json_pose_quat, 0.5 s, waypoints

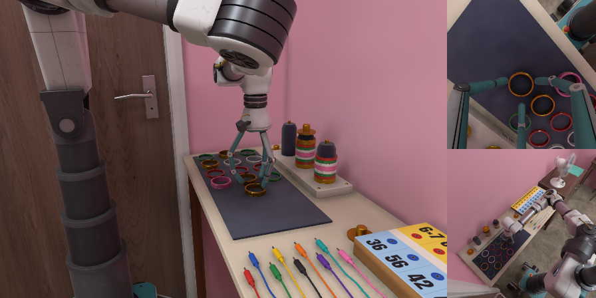R 452 -91 44, 0 0 -100, -26 97 0, 62, tips 0 -38 199, 32 19 199, -32 19 199. Base. Camera 170 -869 416, 23 92 -32, 97 -25 -4
{"arm": {"position": [0.452, -0.091, 0.044], "rotation": [0.002, 0.132, -0.991, 0.000], "gripper": 0.062, "thumb": [0.000, -0.038, 0.199], "index": [0.032, 0.019, 0.199], "middle": [-0.032, 0.019, 0.199]}, "base": [0.000, 0.000, 0.000]}

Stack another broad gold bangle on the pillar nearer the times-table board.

{"arm": {"position": [0.451, -0.094, 0.018], "thumb": [0.000, -0.038, 0.200]}}
